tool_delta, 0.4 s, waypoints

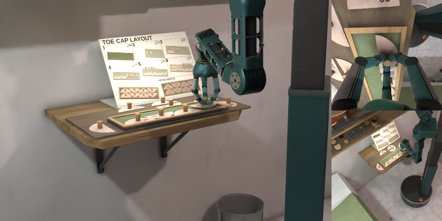R 134 410 1665, 0 100 0, -1 0 -100, 9, tips 0 -12 151, 12 7 152, -11 7 151. Base. Camera 459, -1 26 97, 100 3 0

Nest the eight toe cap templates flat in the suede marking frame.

R500499504498501501516t500526483i467481472m532481473 B500500500
